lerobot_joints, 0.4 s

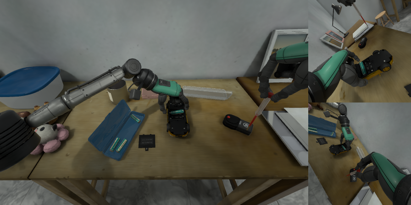R joints 89 77 -44 126 92 -79 16, 479 -230 225, 2 -1 -100, 85 52 1, 3, tips 14 38 124, 23 55 125, 6 56 125, -10 43 56, -22 42 51. L joints 85 27 -67 78 105 -59 -51, 595 -36 53, 3 -25 -97, -4 97 -26, 46, tips 15 -5 125, 15 -88 126, 6 -43 72, -10 -40 61, -22 -40 55. Torso joints 121. Base. Head 5 25. Camera 223 7 418, 74 7 -67, 8 -100 -2
{"right_j1.pos": 89.1, "right_j2.pos": 77.3, "right_j3.pos": -44.5, "right_j4.pos": 125.5, "right_j5.pos": 91.8, "right_j6.pos": -79.1, "right_j7.pos": 16.2, "right_grip.pos": 3, "right_thumb_x.pos": 14.2, "right_thumb_y.pos": 38.1, "right_thumb_z.pos": 124.4, "right_index_x.pos": 23.3, "right_index_y.pos": 55.4, "right_index_z.pos": 125.3, "right_middle_x.pos": 5.9, "right_middle_y.pos": 56.4, "right_middle_z.pos": 124.9, "right_ring_x.pos": -10.3, "right_ring_y.pos": 42.7, "right_ring_z.pos": 56.2, "right_little_x.pos": -21.9, "right_little_y.pos": 41.9, "right_little_z.pos": 51.3, "left_j1.pos": 84.8, "left_j2.pos": 26.9, "left_j3.pos": -67.5, "left_j4.pos": 77.6, "left_j5.pos": 104.9, "left_j6.pos": -58.8, "left_j7.pos": -50.8, "left_grip.pos": 48, "left_thumb_x.pos": 14.7, "left_thumb_y.pos": -4.9, "left_thumb_z.pos": 124.6, "left_index_x.pos": 15.0, "left_index_y.pos": -88.1, "left_index_z.pos": 125.5, "left_middle_x.pos": 6.3, "left_middle_y.pos": -43.2, "left_middle_z.pos": 72.1, "left_ring_x.pos": -10.0, "left_ring_y.pos": -40.0, "left_ring_z.pos": 61.3, "left_little_x.pos": -21.6, "left_little_y.pos": -39.7, "left_little_z.pos": 55.4, "t1.pos": 121.4, "forward.pos": 0.0, "left.pos": 0.0, "turn_left.pos": 0.0, "pan.pos": 4.6, "tilt.pos": 24.6}

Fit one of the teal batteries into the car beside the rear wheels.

{"right_j1.pos": 89.1, "right_j2.pos": 77.3, "right_j3.pos": -44.5, "right_j4.pos": 125.5, "right_j5.pos": 91.8, "right_j6.pos": -79.1, "right_j7.pos": 16.3, "right_grip.pos": 0, "right_thumb_x.pos": 16.3, "right_thumb_y.pos": 49.2, "right_thumb_z.pos": 120.5, "right_index_x.pos": 22.4, "right_index_y.pos": 49.2, "right_index_z.pos": 123.3, "right_middle_x.pos": 6.4, "right_middle_y.pos": 53.0, "right_middle_z.pos": 123.3, "right_ring_x.pos": -10.6, "right_ring_y.pos": 42.2, "right_ring_z.pos": 55.7, "right_little_x.pos": -21.2, "right_little_y.pos": 41.0, "right_little_z.pos": 52.0, "left_j1.pos": 84.7, "left_j2.pos": 27.2, "left_j3.pos": -67.5, "left_j4.pos": 78.1, "left_j5.pos": 104.8, "left_j6.pos": -58.7, "left_j7.pos": -50.4, "left_grip.pos": 22, "left_thumb_x.pos": 14.7, "left_thumb_y.pos": -11.8, "left_thumb_z.pos": 124.7, "left_index_x.pos": 15.0, "left_index_y.pos": -79.8, "left_index_z.pos": 125.6, "left_middle_x.pos": 6.3, "left_middle_y.pos": -43.5, "left_middle_z.pos": 73.8, "left_ring_x.pos": -10.1, "left_ring_y.pos": -40.0, "left_ring_z.pos": 65.8, "left_little_x.pos": -20.7, "left_little_y.pos": -38.8, "left_little_z.pos": 59.7, "t1.pos": 121.4, "forward.pos": 0.0, "left.pos": 0.1, "turn_left.pos": 0.0, "pan.pos": 4.5, "tilt.pos": 24.6}
